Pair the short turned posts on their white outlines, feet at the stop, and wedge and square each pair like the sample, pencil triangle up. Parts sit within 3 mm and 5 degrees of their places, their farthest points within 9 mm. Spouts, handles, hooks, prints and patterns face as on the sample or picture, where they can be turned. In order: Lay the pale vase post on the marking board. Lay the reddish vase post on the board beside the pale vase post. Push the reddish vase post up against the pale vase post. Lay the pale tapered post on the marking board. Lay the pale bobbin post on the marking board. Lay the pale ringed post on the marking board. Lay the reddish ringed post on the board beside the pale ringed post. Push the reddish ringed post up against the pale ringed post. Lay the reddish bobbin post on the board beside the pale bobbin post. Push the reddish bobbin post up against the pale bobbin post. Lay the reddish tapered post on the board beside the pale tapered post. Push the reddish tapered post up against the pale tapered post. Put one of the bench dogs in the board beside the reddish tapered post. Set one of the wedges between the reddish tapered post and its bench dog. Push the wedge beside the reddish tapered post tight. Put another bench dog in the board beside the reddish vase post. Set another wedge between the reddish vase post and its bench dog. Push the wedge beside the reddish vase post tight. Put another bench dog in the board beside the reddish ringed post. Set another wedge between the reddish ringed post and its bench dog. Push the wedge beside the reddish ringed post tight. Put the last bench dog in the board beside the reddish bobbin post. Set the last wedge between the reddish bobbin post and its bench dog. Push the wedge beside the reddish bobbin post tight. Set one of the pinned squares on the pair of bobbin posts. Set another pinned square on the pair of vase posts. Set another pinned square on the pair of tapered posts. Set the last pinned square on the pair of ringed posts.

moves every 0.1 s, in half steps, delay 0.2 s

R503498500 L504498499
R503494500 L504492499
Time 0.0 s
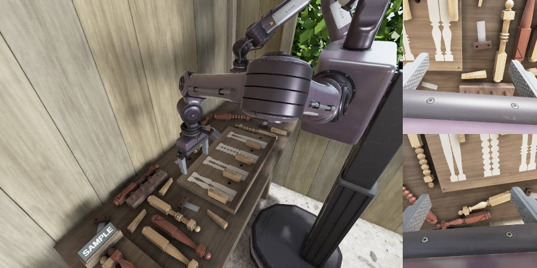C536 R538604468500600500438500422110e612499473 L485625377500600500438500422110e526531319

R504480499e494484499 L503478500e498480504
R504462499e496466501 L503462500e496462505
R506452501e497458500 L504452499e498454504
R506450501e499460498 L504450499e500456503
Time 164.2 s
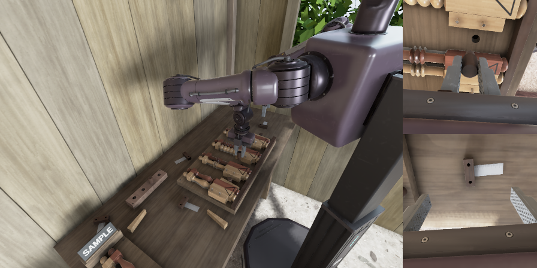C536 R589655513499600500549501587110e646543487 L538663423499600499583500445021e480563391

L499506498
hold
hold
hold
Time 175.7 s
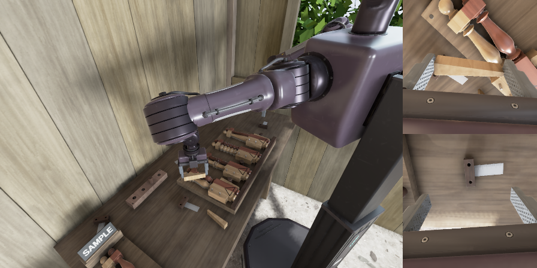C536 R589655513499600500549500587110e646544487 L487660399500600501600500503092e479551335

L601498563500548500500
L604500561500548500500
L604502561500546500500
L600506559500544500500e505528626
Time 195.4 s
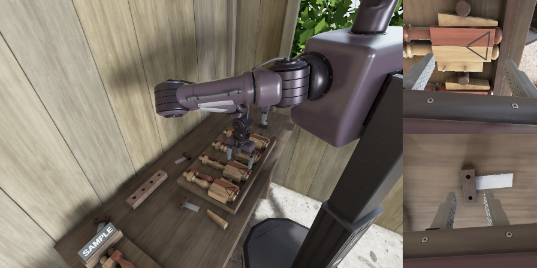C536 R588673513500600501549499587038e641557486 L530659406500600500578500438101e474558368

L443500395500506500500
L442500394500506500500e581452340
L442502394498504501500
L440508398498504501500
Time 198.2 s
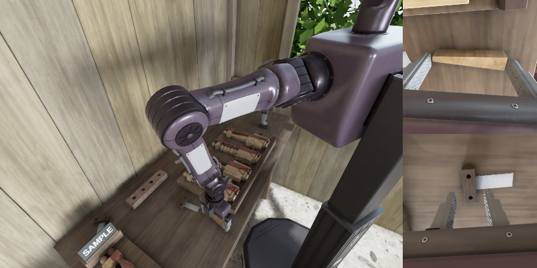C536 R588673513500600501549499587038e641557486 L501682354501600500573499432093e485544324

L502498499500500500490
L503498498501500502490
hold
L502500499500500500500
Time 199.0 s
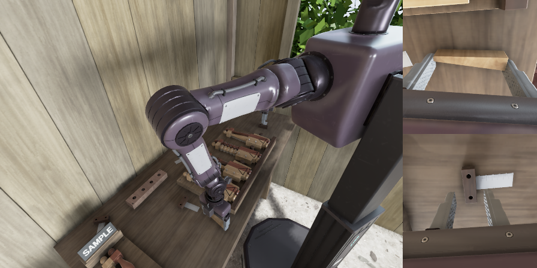C536 R588673513500600501549499587038e641557486 L501682354501600500573500432092e485544323

hold
L506500498
hold
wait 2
L503482500
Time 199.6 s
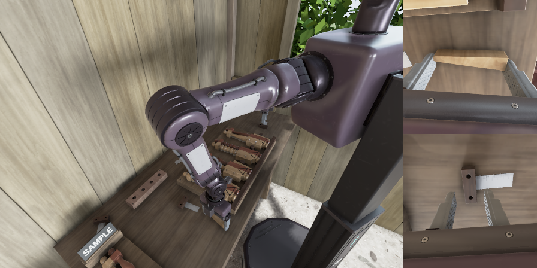C536 R588673513500600501549499587038e641557486 L501682354501600500573500432092e485544324

L503462500500498500500
L506434508500490500500
L513412522500480500500
L525414546498458501500
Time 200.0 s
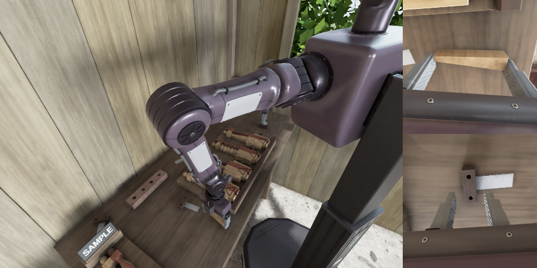C536 R588673513500600501549499587038e641557486 L501676355501600500574499433092e489538318

L536428568498436501500e508506490
L538454578500426500500e482536513
L538478581500424500500e457554543
L539490580500424500500
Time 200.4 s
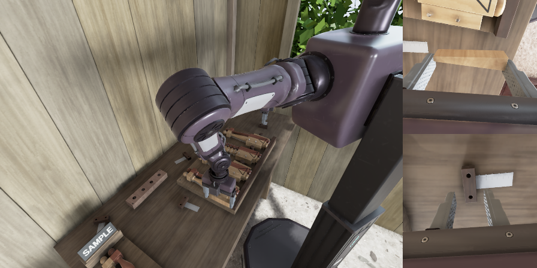C536 R589673513500600501549499587038e641557486 L507659367500600500594500465092e492537315

L540496582500422500500
L540498582500420500500
L542500580498420501500
L543500582498420501500
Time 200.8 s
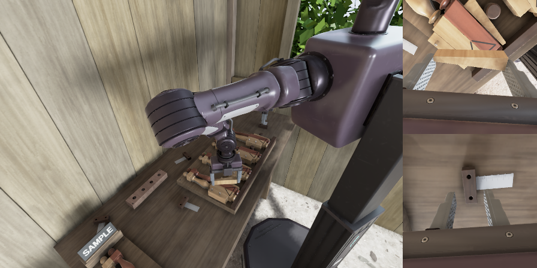C536 R588673513500600501549499587038e641557486 L515657385501600500597499522092e480551333

L543498585500418500500
L544498587500416500500e490544625
L546500590501412502500
L550500595501408502500e515534632
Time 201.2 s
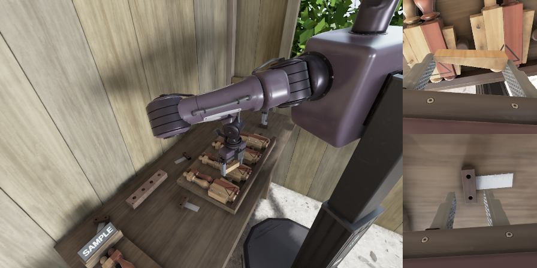C536 R588673513500600501549499587038e641557486 L524657404501600500566500575092e475562359

L552498598500406500500e524508638
L550498599500404500500e529476639
L548500599500404500500e541472628
L549502597500406500500e550486609
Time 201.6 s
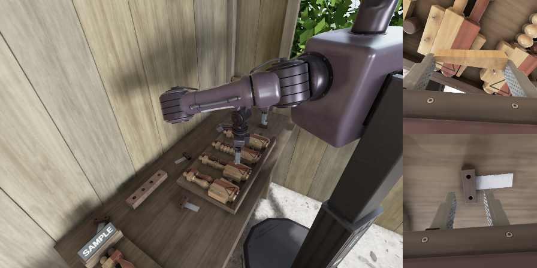C536 R588673513500600501549499587038e641556486 L535658425500600500502500600092e479564389

L546510590500410500500e556498593
L540522582503420500500e552514571
L531530561503440500500
L517532532502466499500
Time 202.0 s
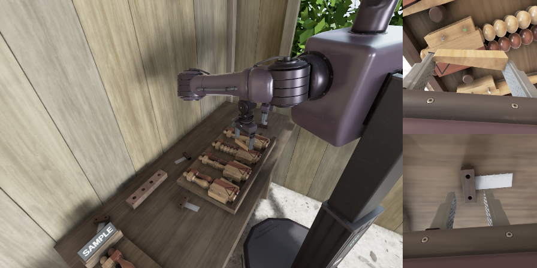C536 R589673513500600501549499587038e641556486 L544660447499600499437500578092e491563409

L507526510502486499500
hold
hold
L499498498500500500500
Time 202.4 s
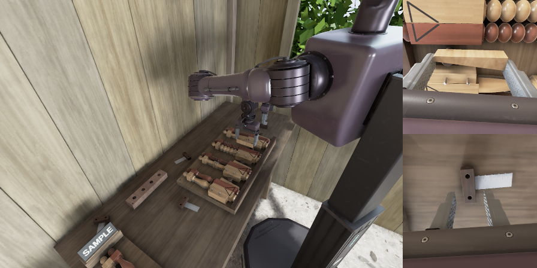C536 R589673513500600501549499587038e642556486 L548666453500600500421500562092e494568412

hold
hold
hold
hold
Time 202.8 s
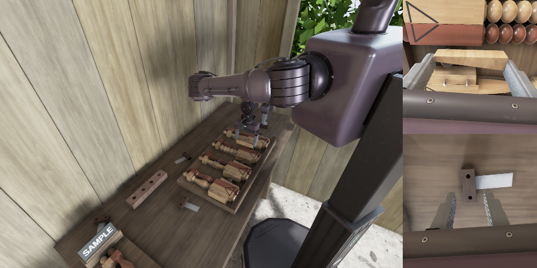C536 R589673513500600501549499587038e641556486 L548666454500600500421500562092e494568412

L499498496
hold
hold
hold
L499510498500498500500
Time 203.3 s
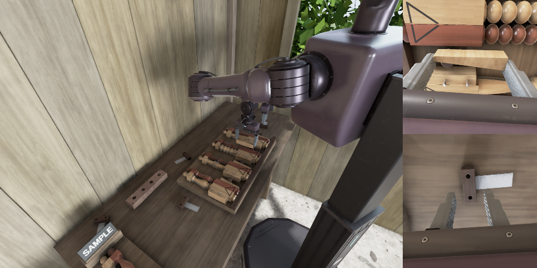C536 R589673513500600501549499587038e641556486 L548666453500600500421500562092e494568412

L499524496
L499532496
L501532494
L507524493
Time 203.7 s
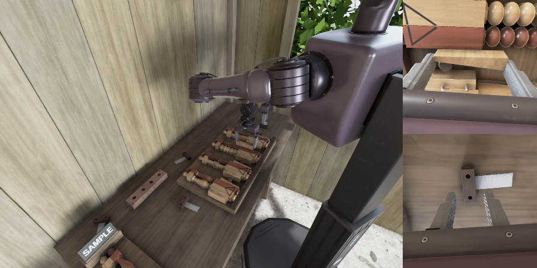C536 R589673513500600501549499587038e641556486 L547670453500600500421500561092e495569412

L512514489
L515506487
L517502486500500500510
L512500489500500500509
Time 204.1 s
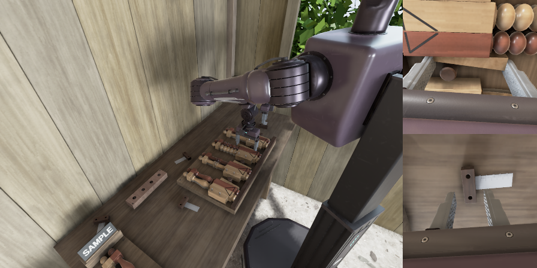C536 R588673513500600501549499587038e641556486 L549675451500600500421500561092e496573412

hold
L500498497
hold
L502496499497498495500
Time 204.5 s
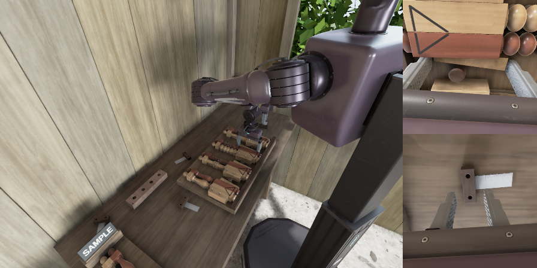C536 R589673513500600501549499587038e641556486 L551675450500600500421500561102e497573412

L502492499493498490500
L503490498490498485500
L505488497487496482500
L508492494490498485500
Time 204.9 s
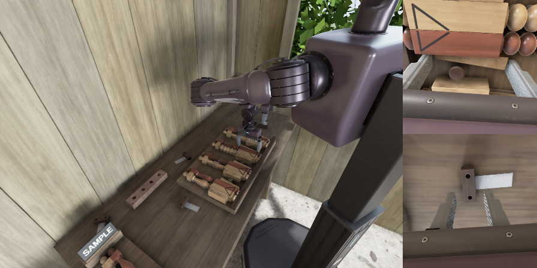C536 R589673513500600501549499587038e641556486 L551673450507600495420509560101e495573411

L513496491494498492500
L518498485497498495500e502500503
L523498481e503500505
L525500477498500497500
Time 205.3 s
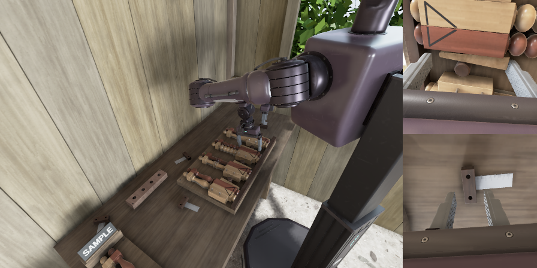C536 R588673513500600501549499587038e641557486 L553672449515598490420518557103e495573410

L524502478497500495500
L517502483
hold
hold
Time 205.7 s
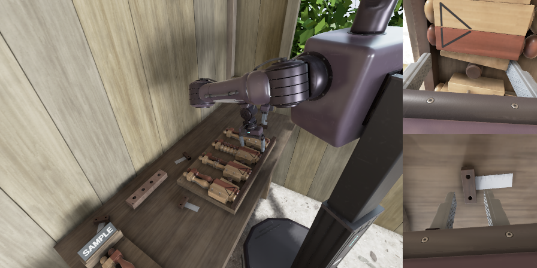C536 R588673513500600501549499587038e642556486 L557672447516598489420519557103e495574410

hold
L509502489
L512502486
L512500486
hold
